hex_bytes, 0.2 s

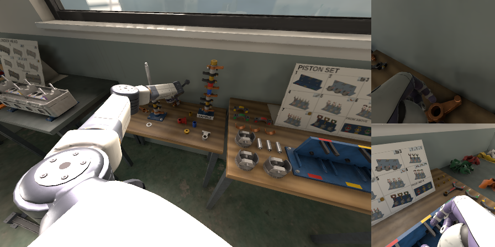R 550 259 179, -13 86 49, 97 0 26, 22, tips 15 21 125, 15 73 126, 7 44 74, -10 40 66, -21 39 60. L -77 563 762, 19 97 18, 69 0 -72, 21, tips 15 -22 124, 15 -71 126, 6 -44 74, -10 -40 66, -22 -39 60. Base. Head 35 46. Camera 582, 0 72 69, 100 0 0

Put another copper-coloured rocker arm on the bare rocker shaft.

800800800800800800C5B8008008008008008008008008008008008008008008007FB7FF819800800800D748017EE8008018267FA800800800800800800800800800800800800800800
